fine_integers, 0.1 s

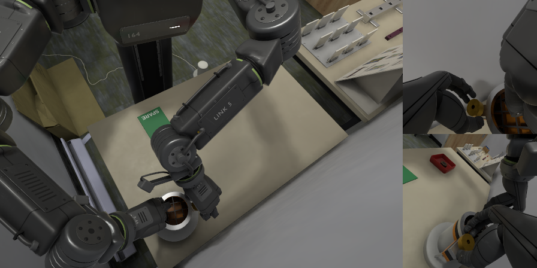R 574 -163 170, 0 0 -100, -16 99 0, 30, tips 12 18 104, 20 61 105, 6 61 105, -8 34 55, -18 34 47. L 595 -53 170, 0 1 -100, -92 -40 -1, 31, tips 13 -18 104, 21 -61 106, 5 -61 105, -8 -34 55, -18 -33 49. Base. Camera 640 -125 722, -35 24 -90, 38 92 10
57375,-16337,17002,-2441,31296,70,3009,1227,1807,10397,2028,6069,10523,567,6083,10529,-849,3383,5468,-1799,3365,4691,59466,-5289,16998,-26242,17154,-10,3111,1258,-1759,10446,2059,-6147,10577,482,-6111,10494,-800,-3419,5494,-1823,-3298,4945,0,0,0

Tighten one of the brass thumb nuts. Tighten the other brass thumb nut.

57399,-16354,16972,-2437,31295,25,2989,1193,1787,10399,2017,5987,10519,565,6073,10526,-852,3388,5486,-1809,3365,4805,59364,-5339,16945,-26276,17140,-11,3101,1276,-1814,10446,2060,-6136,10577,480,-6039,10488,-800,-3414,5456,-1804,-3301,4875,4,-4,0
